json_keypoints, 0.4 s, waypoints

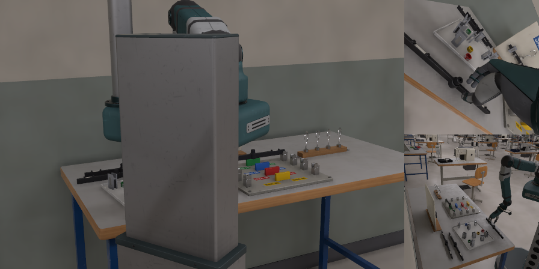R 315 280 38, 9 -7 -99, 58 82 0, 25, tips 15 26 124, 22 66 125, 4 67 125. Base. Camera -899 -580 593, 82 53 -23, 54 -84 -1
{"arm": {"points": [303.9, 287.5, 157.0, 302.2, 261.3, 37.7, 328.0, 298.1, 37.7], "thumb": [15.2, 26.5, 123.9], "index": [21.5, 66.3, 125.1], "middle": [4.0, 66.7, 125.2]}, "base": [0.0, 0.0, 0.000]}

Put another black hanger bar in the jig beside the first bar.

{"arm": {"points": [304.1, 286.3, 136.8, 302.3, 260.4, 17.5, 328.1, 297.2, 17.6], "thumb": [15.2, 26.6, 123.9], "index": [21.6, 66.7, 125.1], "middle": [4.0, 67.2, 125.1]}}
